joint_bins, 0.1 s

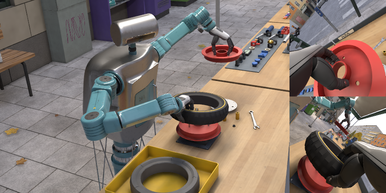R joints 94 70 -75 114 136 -53 -52, 446 -165 176, 5 42 -91, 10 90 42, 41, tips 15 12 124, 21 68 126, 4 68 127. L joints 144 69 -93 124 87 -101 70, 442 323 282, 0 0 -100, -94 -34 0, 50, tips 15 -13 124, 22 -78 126, 4 -79 126. Torso joints 221. Base. Camera 1063 -1564 1020, -45 78 -44, 88 47 -8

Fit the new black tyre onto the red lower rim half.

124 128 127 128 127 130 125 69 128 128 128 128 128 128 128 128 128 128 128 128 128 128 128 128 95 128 128 128 128 128 128 128 128 128 128 128 128 128
